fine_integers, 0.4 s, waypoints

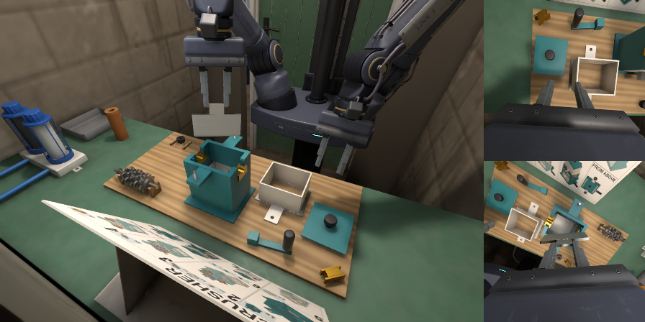R 531 -119 301, 12 0 -99, 54 -84 7, 32. L 442 133 146, 34 -6 -94, -2 -100 6, 40. Camera 917 147 513, -68 -37 -63, -46 89 -2
53070,-11924,30106,29746,8856,1866,3159,44219,13340,14569,30349,-143,5357,4026

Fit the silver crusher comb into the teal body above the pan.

56492,-12137,27890,31272,1841,1851,2190,44213,13340,14556,30349,-144,5349,4026
